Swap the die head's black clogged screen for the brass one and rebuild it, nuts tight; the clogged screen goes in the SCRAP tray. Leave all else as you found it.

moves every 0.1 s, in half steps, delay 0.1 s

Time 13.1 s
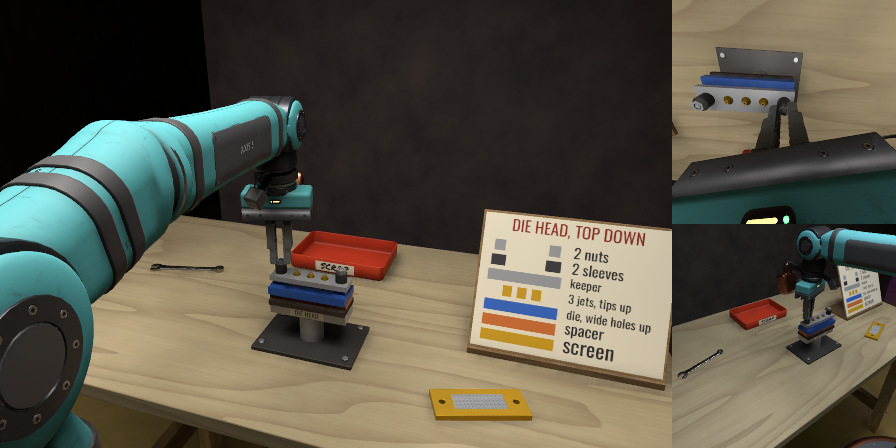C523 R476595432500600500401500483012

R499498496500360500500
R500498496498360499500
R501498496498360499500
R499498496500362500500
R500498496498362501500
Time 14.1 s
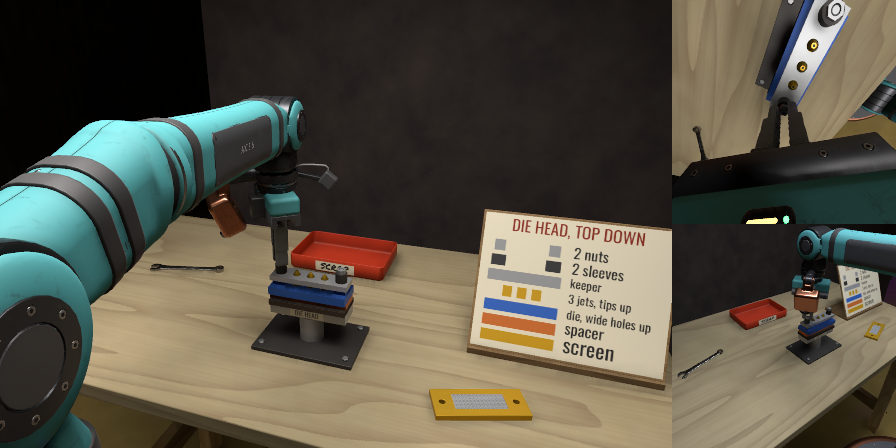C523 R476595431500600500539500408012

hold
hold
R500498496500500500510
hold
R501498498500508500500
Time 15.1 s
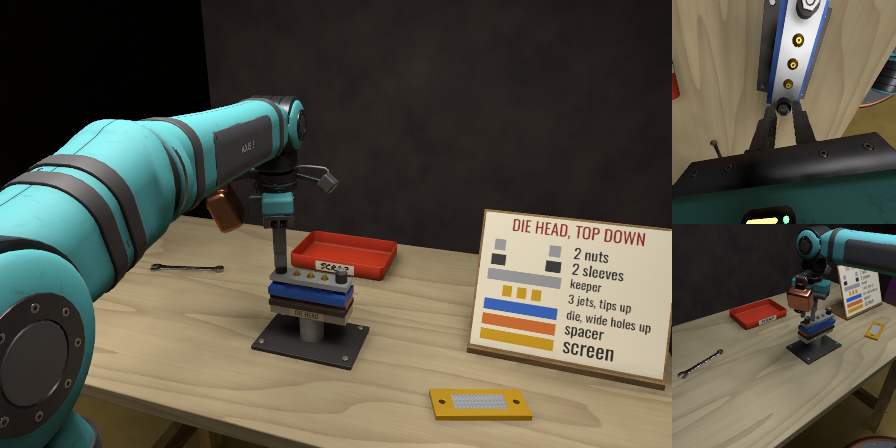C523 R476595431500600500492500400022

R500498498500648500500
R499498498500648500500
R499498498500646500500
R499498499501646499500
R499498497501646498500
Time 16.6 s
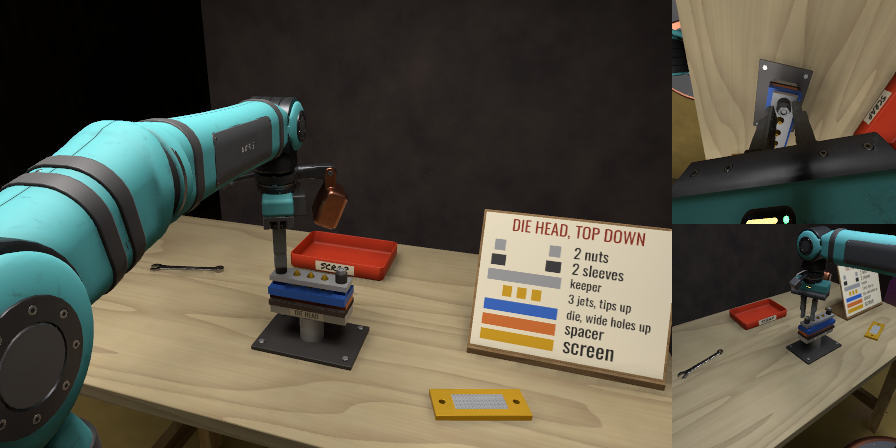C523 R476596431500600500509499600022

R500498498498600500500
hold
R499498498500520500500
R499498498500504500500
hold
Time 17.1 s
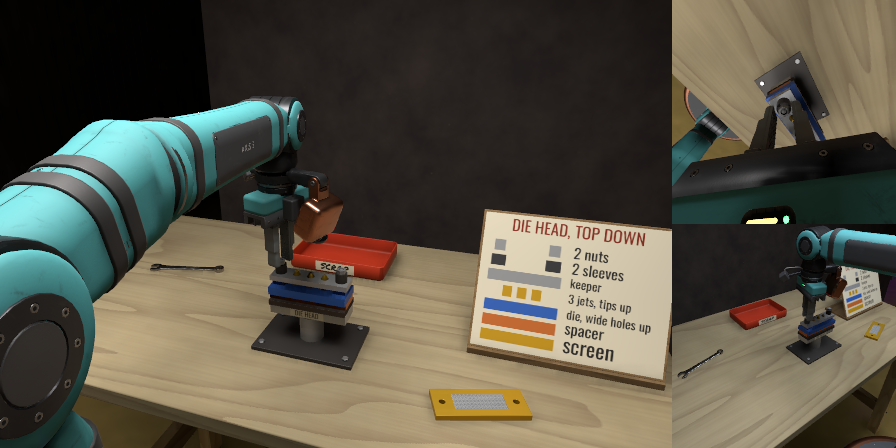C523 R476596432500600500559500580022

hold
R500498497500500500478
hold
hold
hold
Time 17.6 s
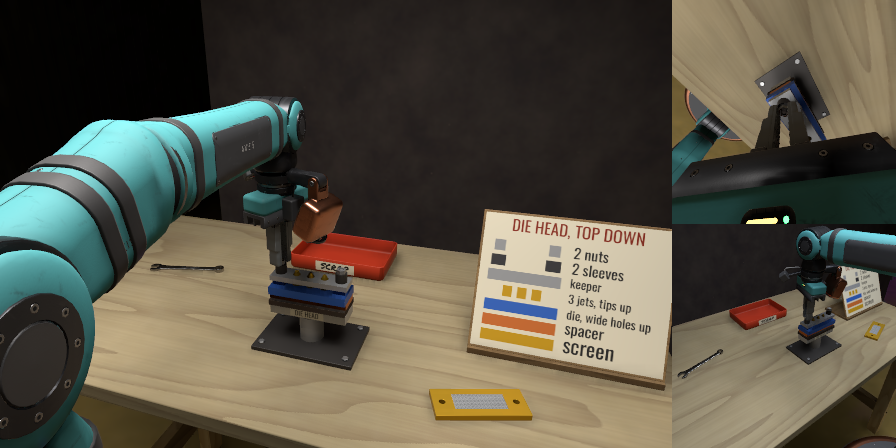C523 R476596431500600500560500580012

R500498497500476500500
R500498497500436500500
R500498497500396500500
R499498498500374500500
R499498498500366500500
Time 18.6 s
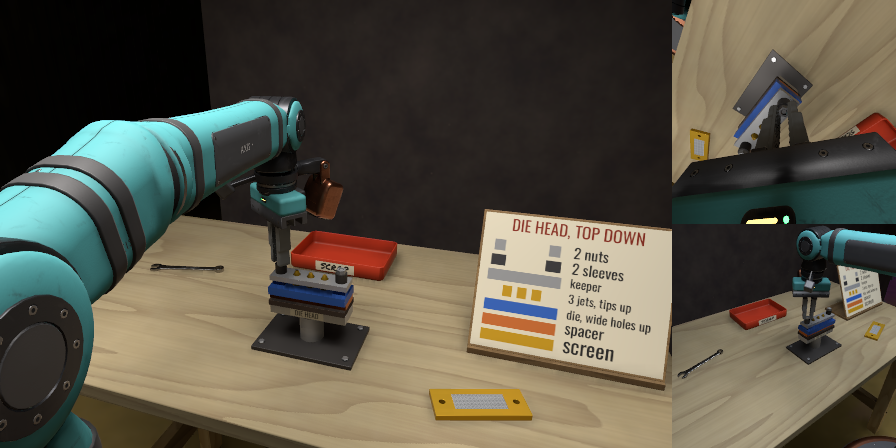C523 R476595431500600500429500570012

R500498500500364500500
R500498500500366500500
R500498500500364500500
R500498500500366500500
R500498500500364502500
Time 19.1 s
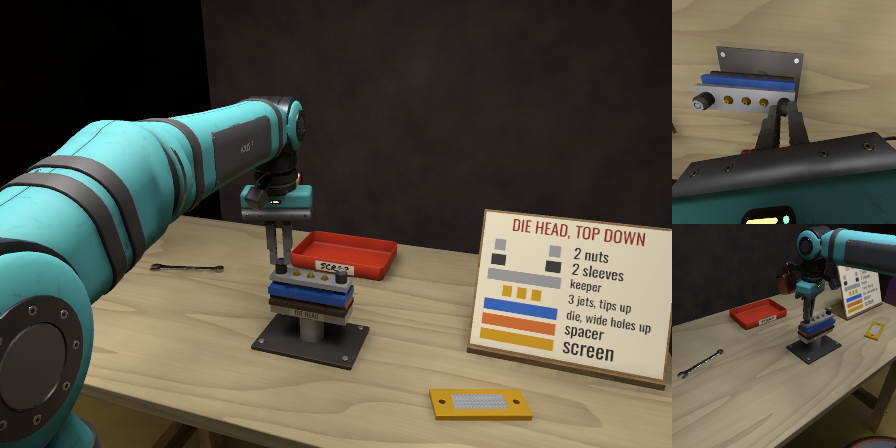C523 R476595431500600500402500482012

R498498500500366502500
R498498499500364500500
R498498499500366500500
R499498499500364500500
R499498498498366501500
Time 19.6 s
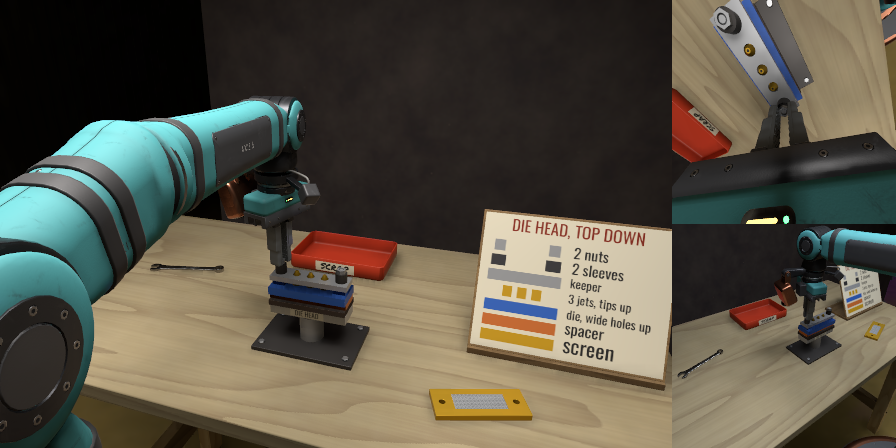C523 R476595431500600500459500409012

R499498498498366501500
R498498499500366500500
R498498498500364500500
R498498498500364500500
R499498497500388500500
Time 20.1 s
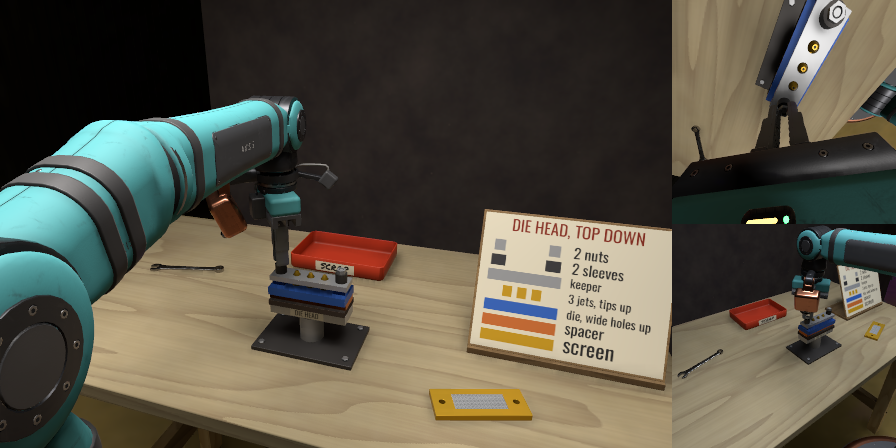C523 R476595431500600500552500414012

R498498499500430500500
hold
hold
R499498499500498500500
hold
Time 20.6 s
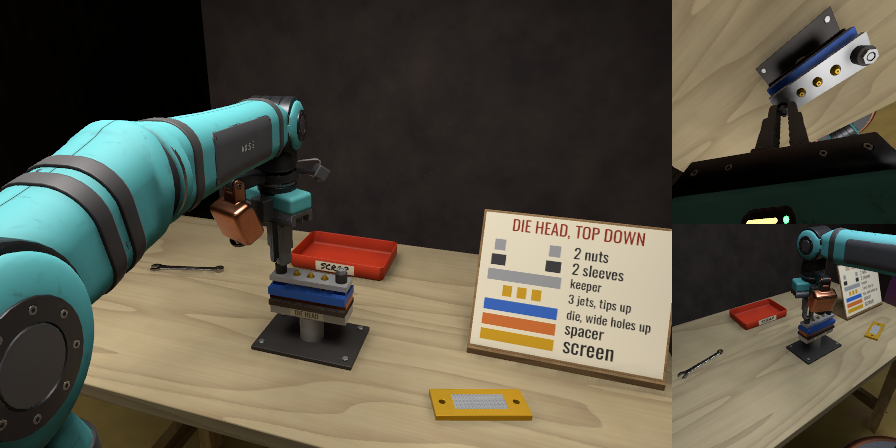C523 R476595432500600500576500435012

hold
R499498498500500500510
hold
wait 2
R500498497500508500500
R500498497500546500500
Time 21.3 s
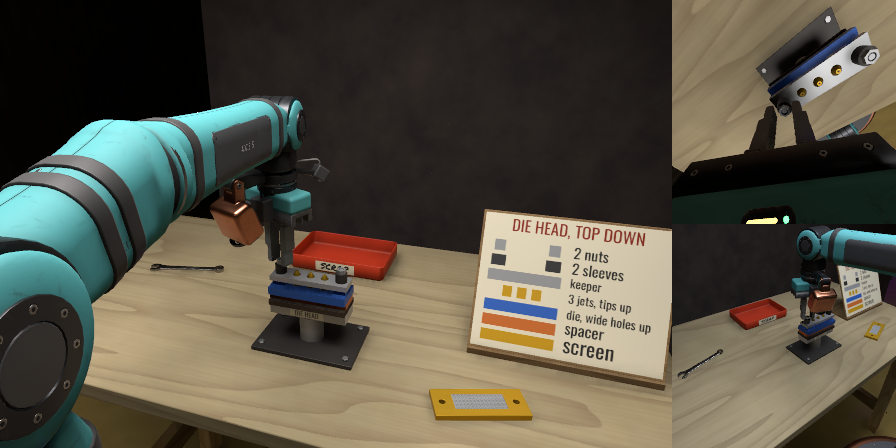C523 R476595432500600500576500435022

R500498497500588500500
R500498497500624500500
R500498497500636500500
R499498497500640500500
R499498498500640500500
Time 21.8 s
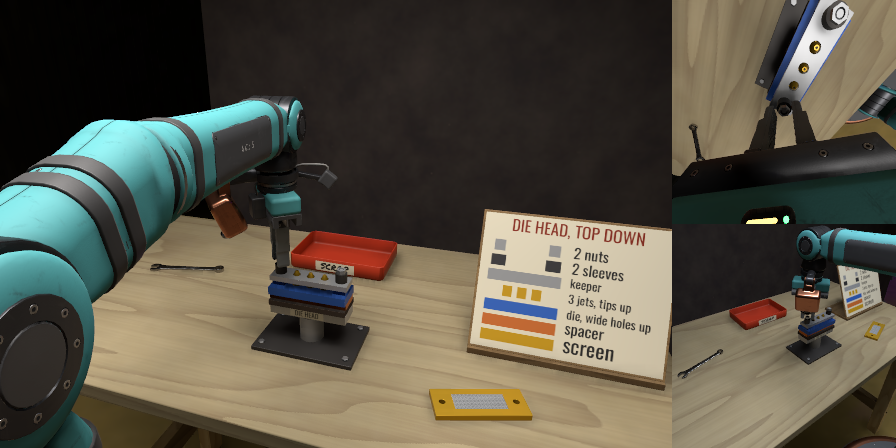C523 R476595431500600500517500402022

R500496498500642500500
R500496498500642500500
R499498498502642499500
R499498498502640499500
R499498499501640499500
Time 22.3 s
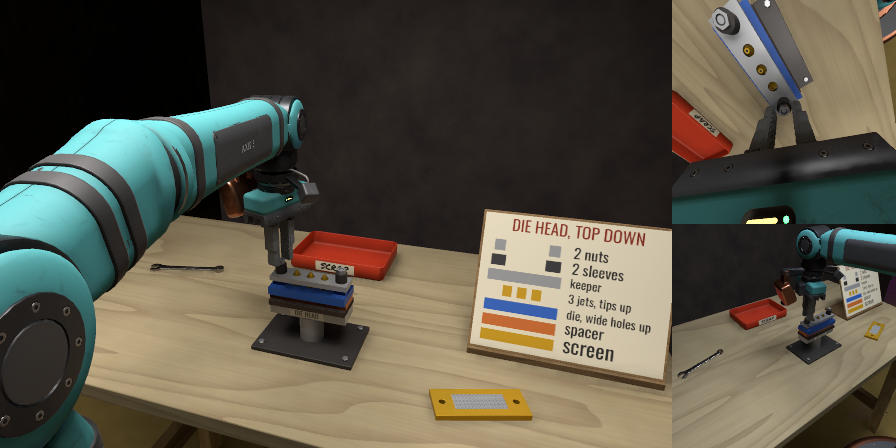C523 R476595431500600500426500433022

R500498497500640500500
R499498497500642500500
R500498498500642500500
R500498498500642500500
R500498498500640500500
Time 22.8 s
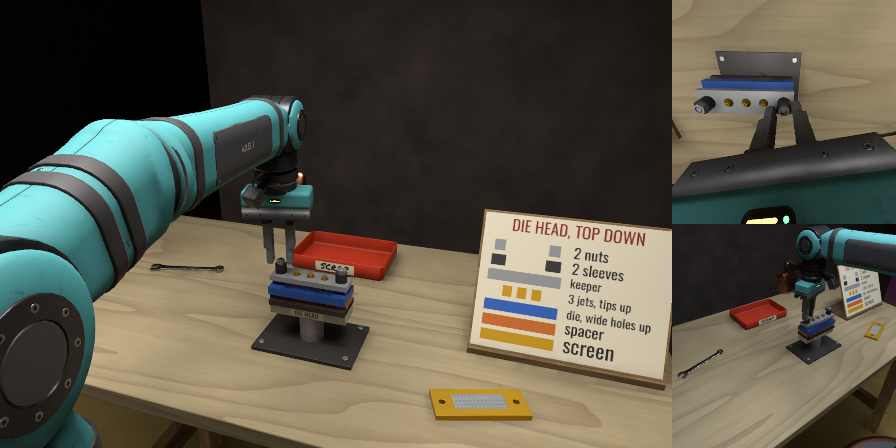C523 R476595431500600500404500527022

R499498498500640500500
R499498498501640497500
R500498497500640497500
R499498497501640498500
R499498497500642500500
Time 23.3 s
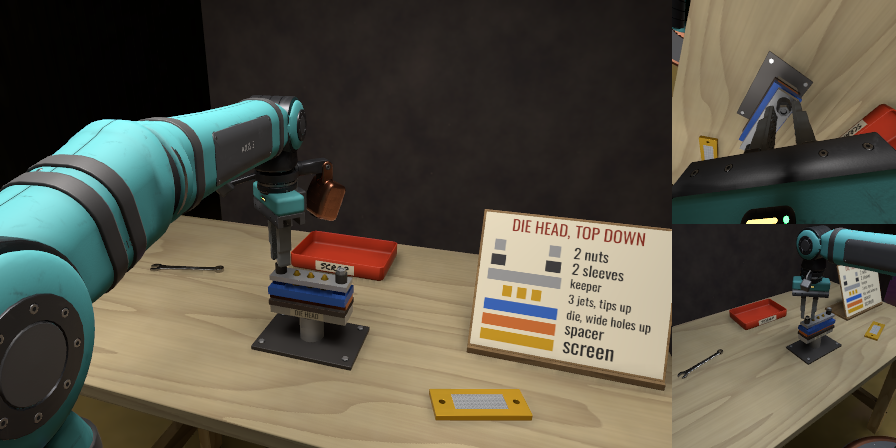C523 R476595431500600500471500596022

R500498498500642500500
R500498500500642500500
R500498500500640500500
R499498498500640500500
R499498498500634500500
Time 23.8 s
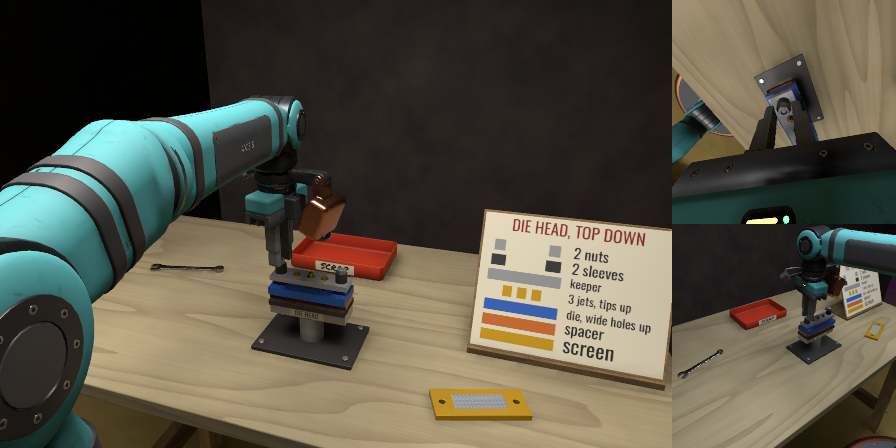C523 R476595432500600500565500576022

R500498497500596500500
R499498497500552500500
hold
hold
hold
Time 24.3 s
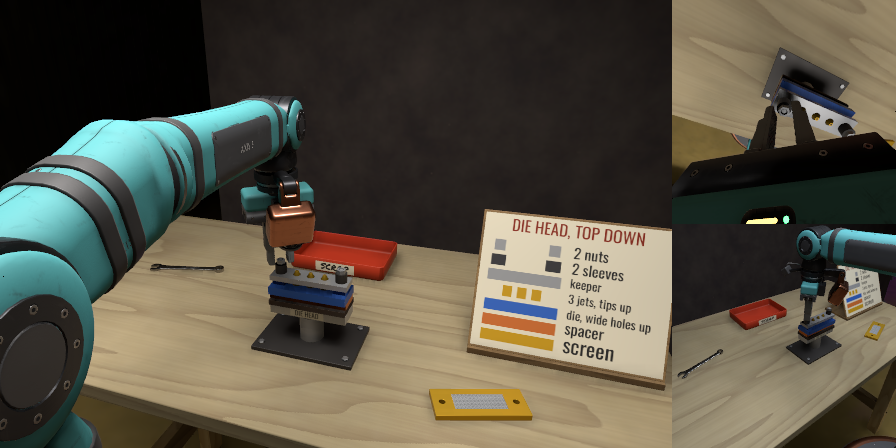C523 R476595431500600500594500533022

R501498498500500500500
hold
R501498498500500500478
hold
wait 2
R499498497500476500500
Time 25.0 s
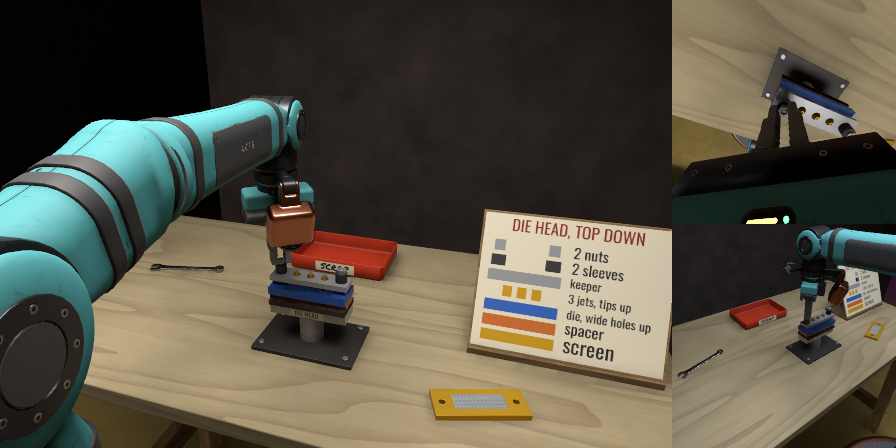C523 R476595431500600500595500533012

R499498497500434500500
R499498497500392500500
R499498497500368500500
R498498499500362500500
R499498499500360500500
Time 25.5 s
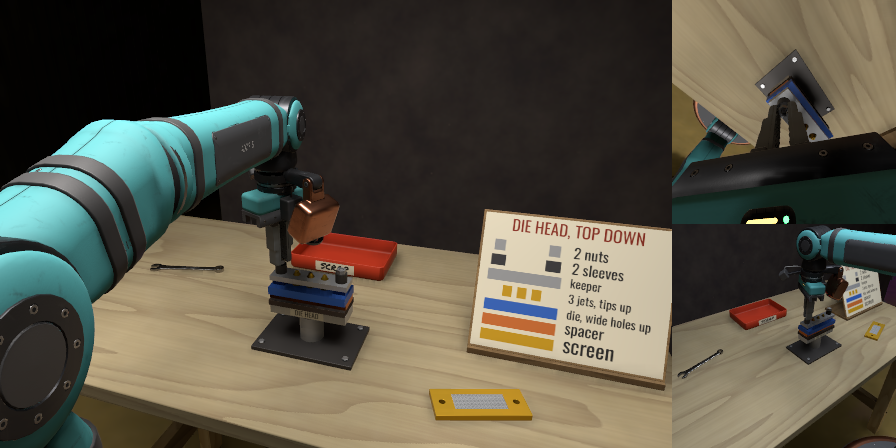C523 R476595431500600500553500585012

R499498498500360500500
R499498498500358500500
R500498498500358500500
R500498498500360500500
R500498498500360500500
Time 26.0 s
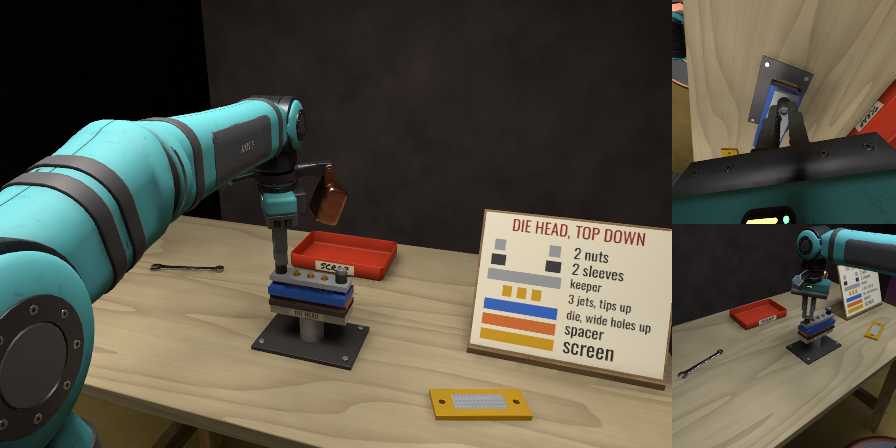C523 R476595431500600500456500590012

R499498497500360500500
R498496499500358500500
R499496498500358500500
R499496498500358500500
R499496498500360500500
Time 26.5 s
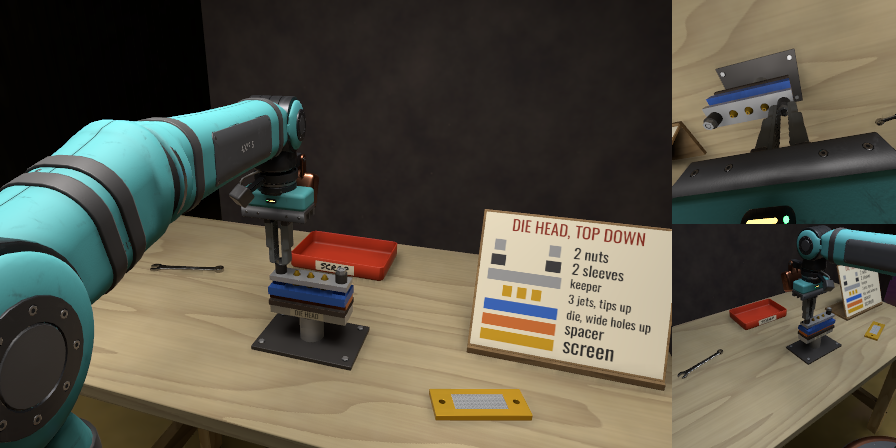C523 R476595431500600500401500511012

R500496498500360500500
R500496498500360500500
R499496498500360500500
R498496499500358500500
R498496499500358500500
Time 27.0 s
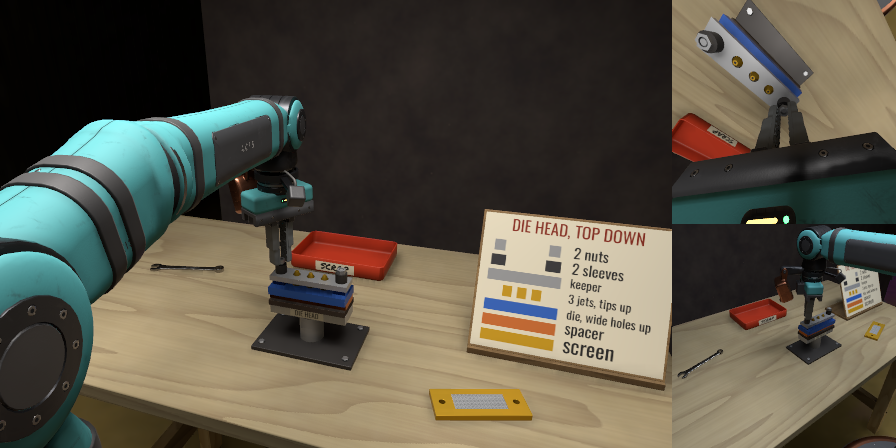C523 R476595431500600500437500422012

R499496498500358500500
R499496498500360500500
R499496498500360500500
R500496498500360500500
R498496498500358500500
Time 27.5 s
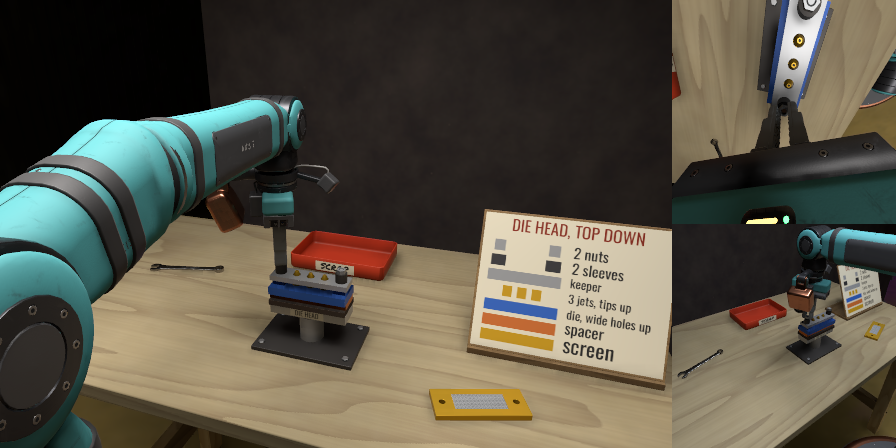C523 R476595431500600500532500405012

R499496497500382500500
R498496499500426500500
hold
hold
hold
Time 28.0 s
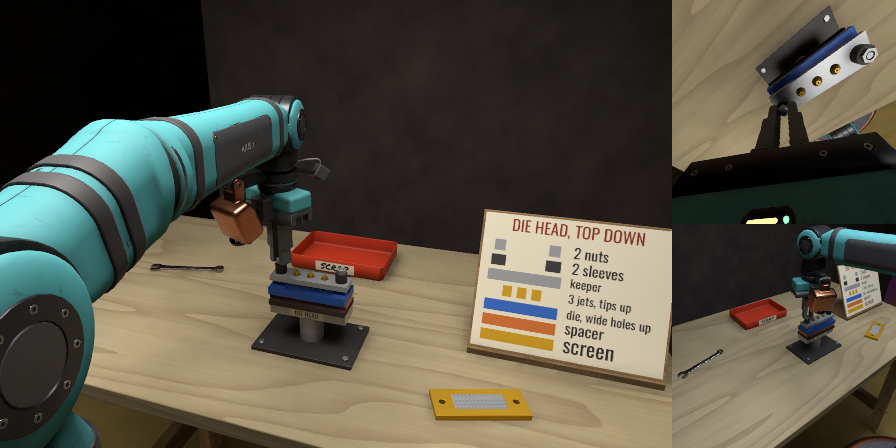C523 R476595431500600500575500434012

R499498498500500500500
hold
R499498498500500500510
hold
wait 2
R500498497500508500500
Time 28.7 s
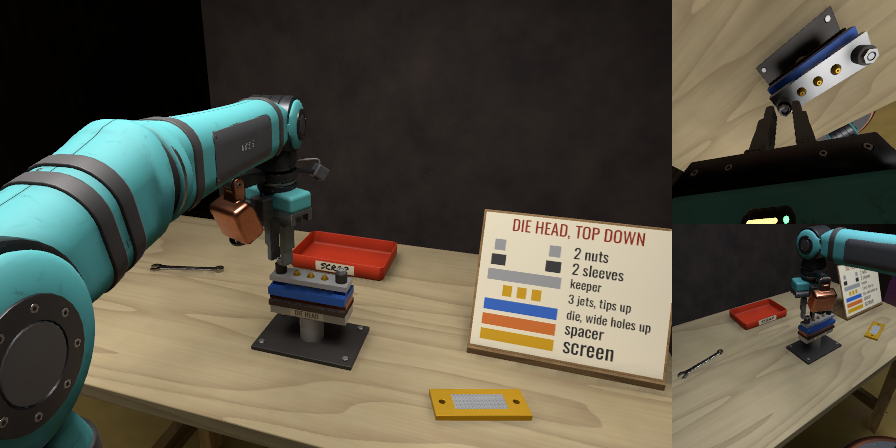C523 R476595432500600500576500435022

R500498497500546500500
R500498497500588500500
R500498497500622500500
R500498497500636500500
R501498498500640500500
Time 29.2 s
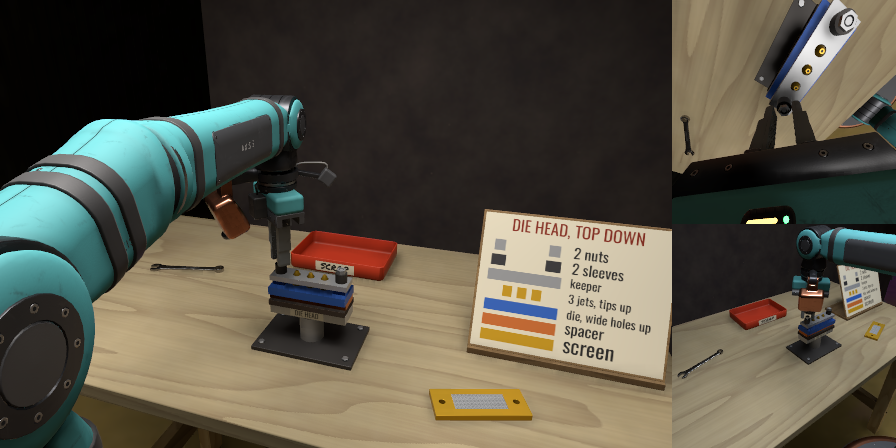C523 R476595431500600500527500404022

R501496498500642500500
R500496498500642500500
R500498498500642500500
R499498498502640499500
R499498498502640499500
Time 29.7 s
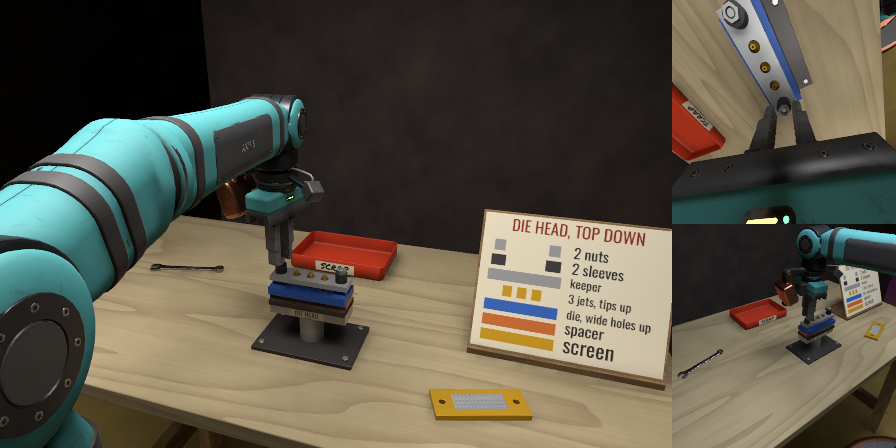C523 R476595431500600500433499426022

R499498499501640499500
R500498497500642500500
R499498497500642500500
R500498498500642500500
R500498498500640500500
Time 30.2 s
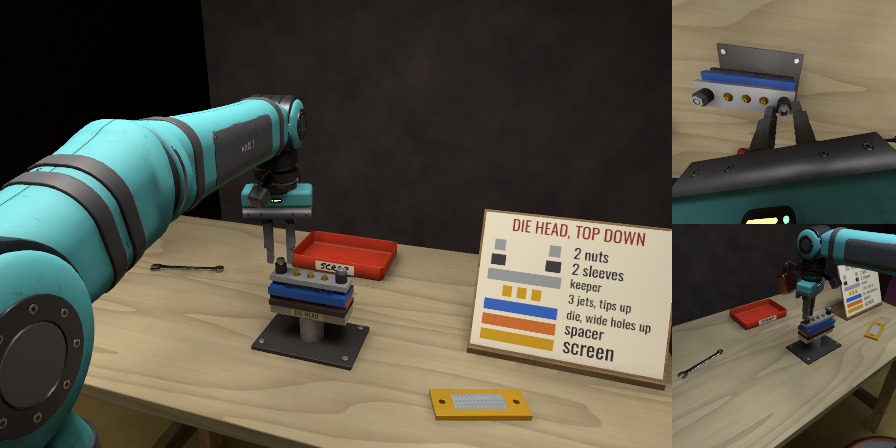C523 R476595431500600500401500517022

R500498498500640500500
R499498498500640500500
R499498498499640498500
R499498499499642499500
R498498499500642500500
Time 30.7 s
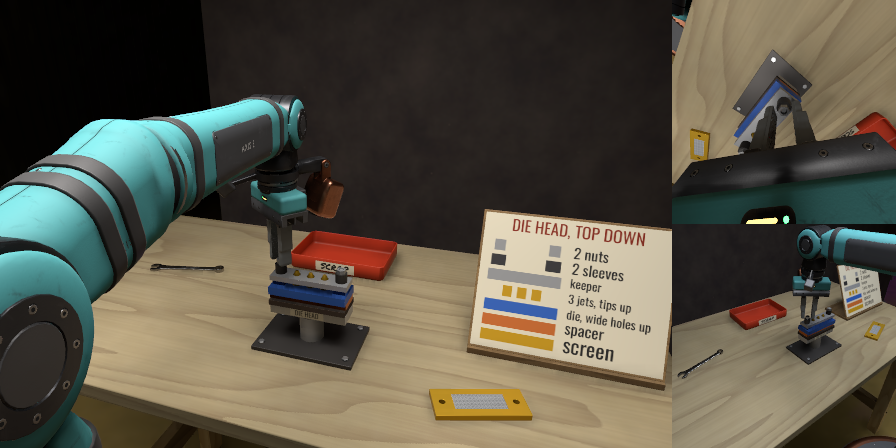C523 R476595431500600500461500592022

R499498497500642500500
R500498498500640500500
R500498498500640500500
R500498498500640500500
R499498498500640500500
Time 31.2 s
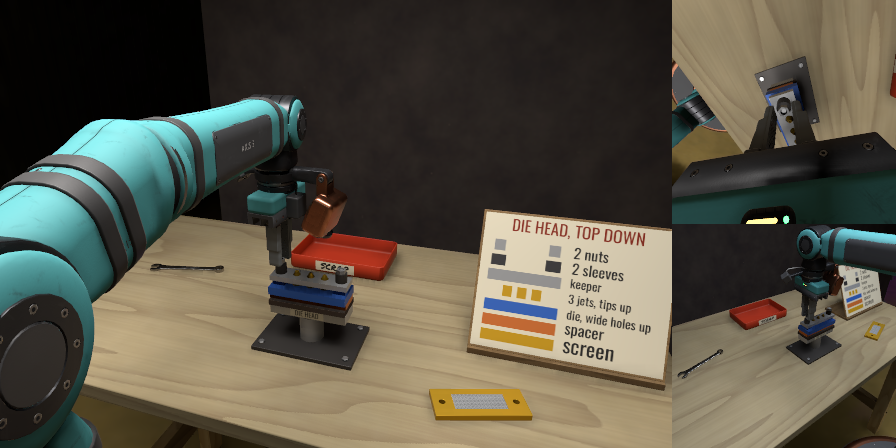C523 R476595432500600500557500582022

R500498497500634500500
R500498497500596500500
R499498497500554500500
hold
hold
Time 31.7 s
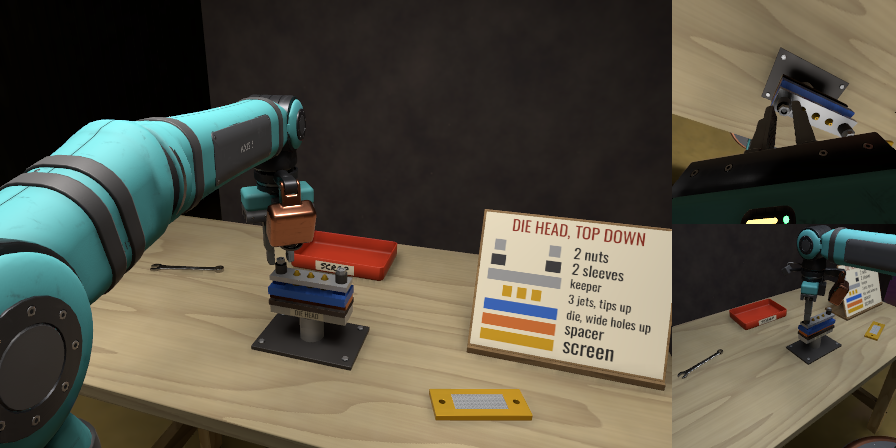C523 R476595431500600500595500532022

hold
hold
R501498498500498500478
hold
hold
hold
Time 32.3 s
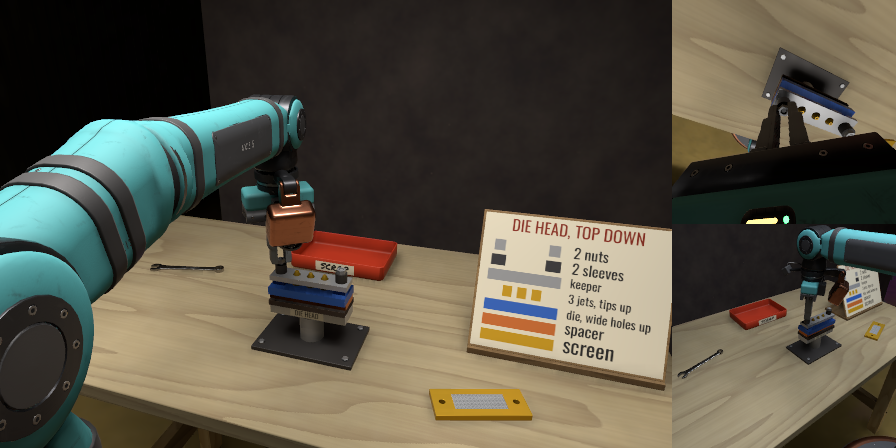C523 R476595431500600500594500533012

R499498497500476500500
R499498497500434500500
R499498497500394500500
R499498497500372500500
R498498499500364500500
R499498499500362500500
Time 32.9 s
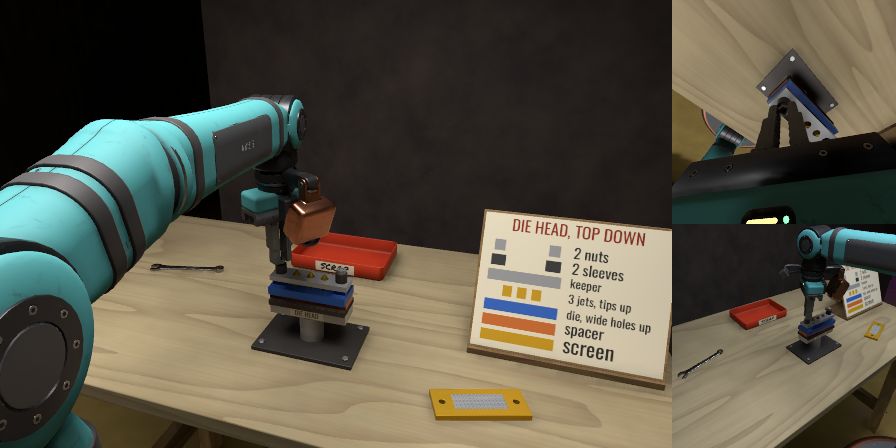C523 R476595431500600500562500579012

R499498498500360500500
R499498498500360500500
R500498498500360500500
R500498498500362500500
R500498498500362500500
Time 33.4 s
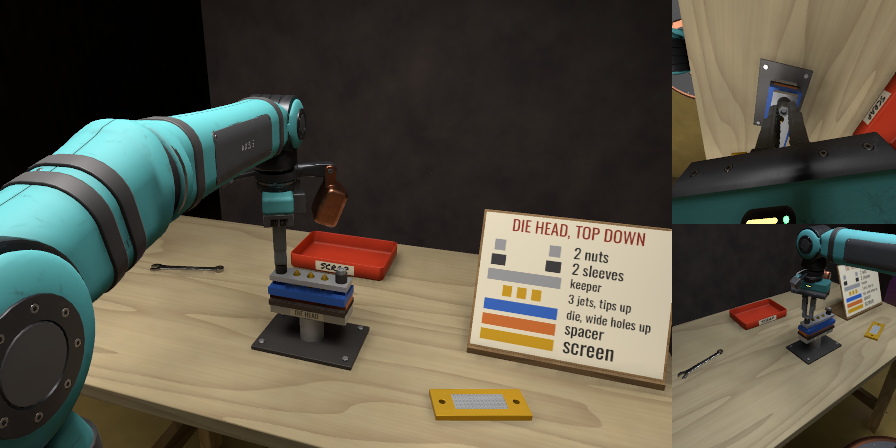C523 R476595431500600500468500595012

R499498497500362500500
R500496497502384501500
R499494499501426501500
R499492498
hold
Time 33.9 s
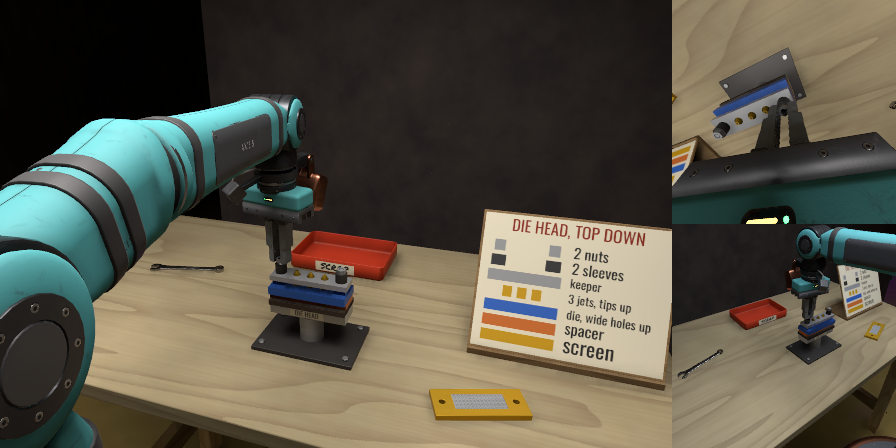C523 R476595431500600500410500543012

hold
hold
R505484496
R515472493
R541466484500498500500
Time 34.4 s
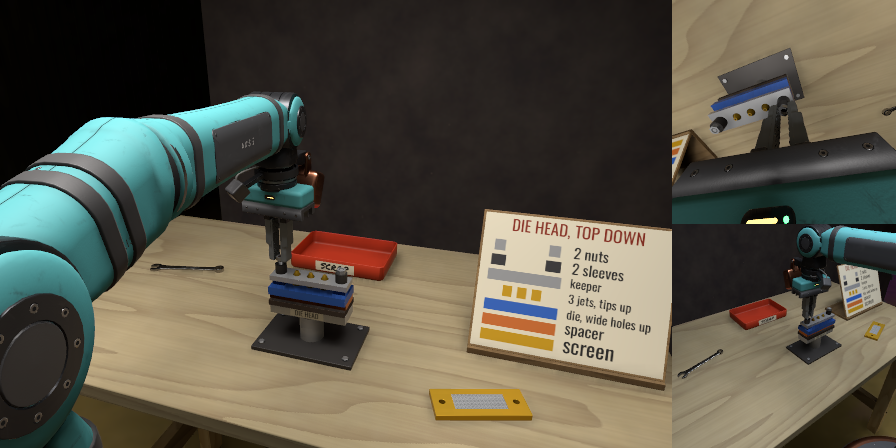C523 R476593431500600500409500541012

R569470473
R597480463500496500500
R617488457499496498500
R626494454499494498500
R630498453
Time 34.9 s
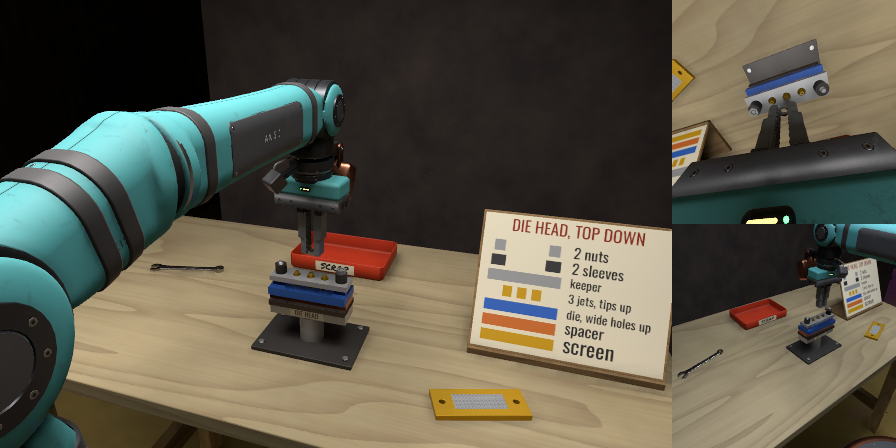C523 R495589425499600500408499539012

R630508454499494498500
R628520454499494498500
R616546457499494498500
R601572462499494498500
R577598471501494497500
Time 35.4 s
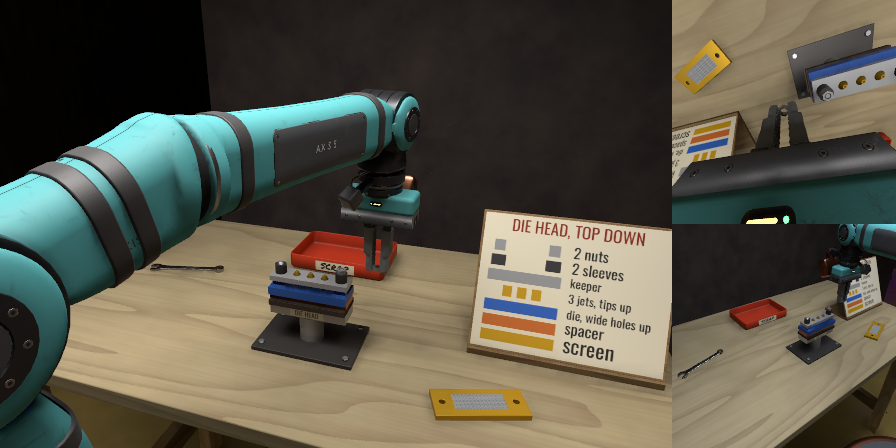C523 R520595416499600500406499535012

R555618477499494498500
R535628485499494498500
R522630490499494498500
R513620494
R504604494502496499500
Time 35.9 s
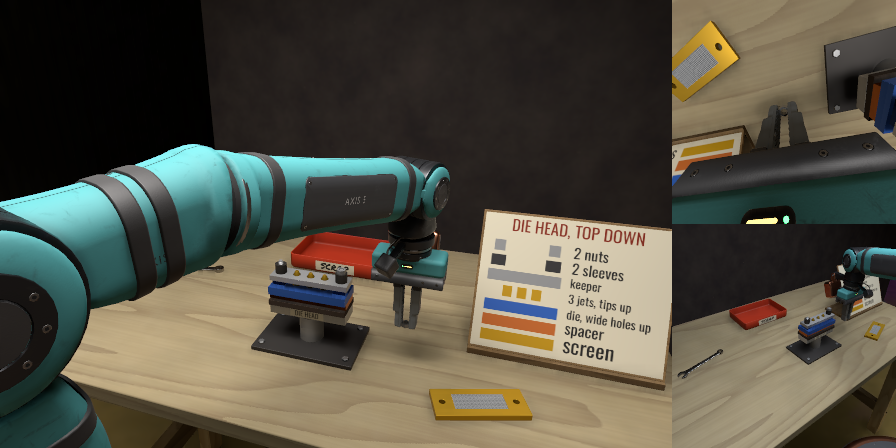C523 R529620413500600499405500531012

R501576496
R499552496
R499526498
hold
hold
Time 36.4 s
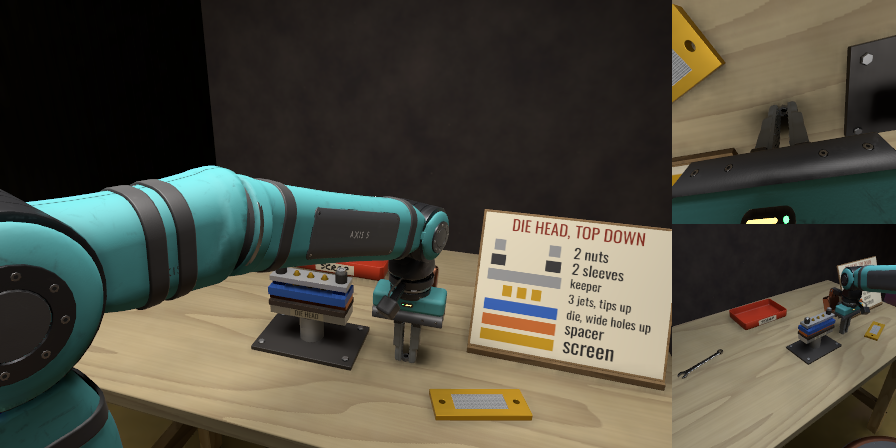C523 R529632413500600500405500530012

hold
R497498499500500500514
hold
hold
hold
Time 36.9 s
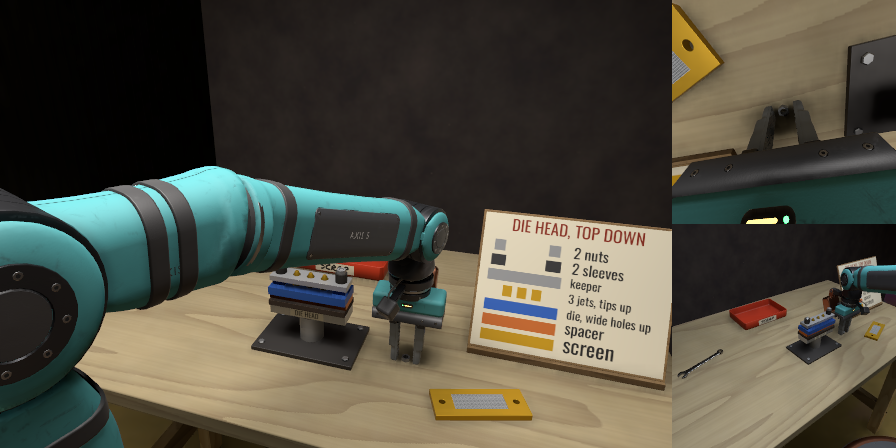C523 R529632413500600500405500530026

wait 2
R499474498
R497448499
R494414500
R486392502500502500500
R477380505500510500500
R467378508500522500500
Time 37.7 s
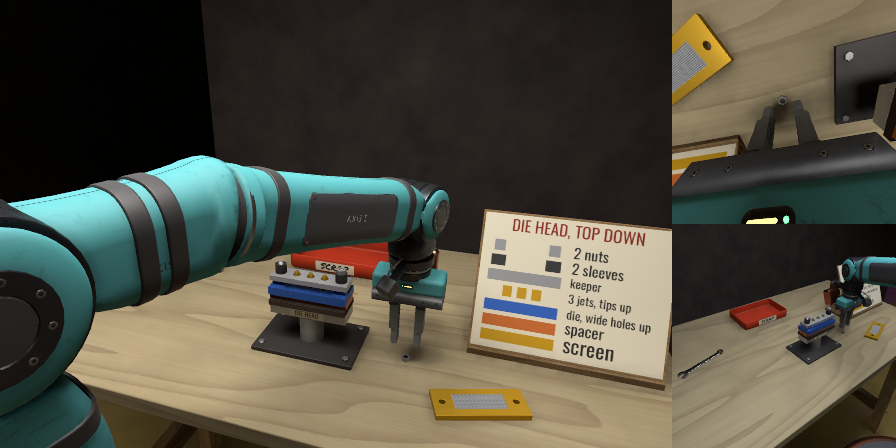C523 R528618414500600500405500531026

R463394510500550500500
R462416512500578500500
R464436512500600500500
R464448510500608500500
R464456509500610500500
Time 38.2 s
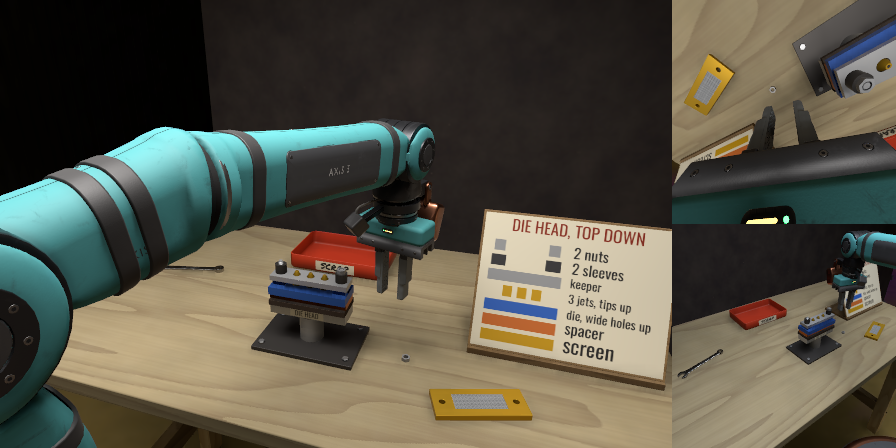C523 R521600416500600500428500569026

R464460511500610500500
R462464511500610500500
R459466513500610500500
R455470513500610500500
R452474513500610500500
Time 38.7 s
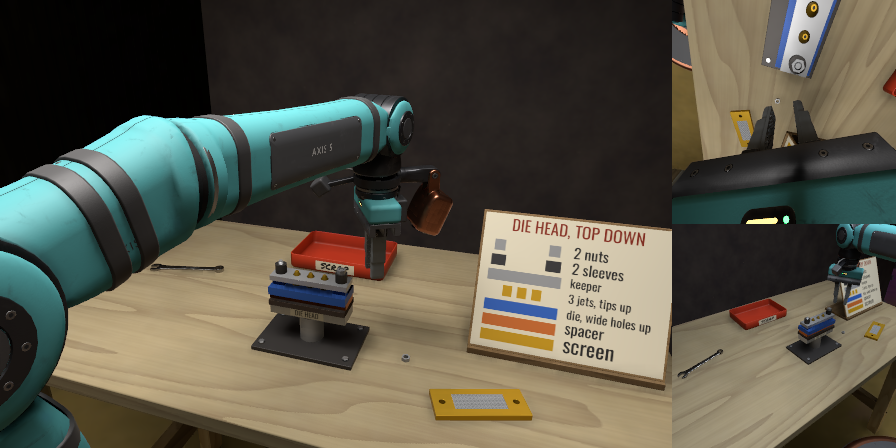C523 R513592419500600500498500600026

R449482517500608500500
R449492518500602500500
R455510516501586502500
R467524510501564502500
R481532504501538502500
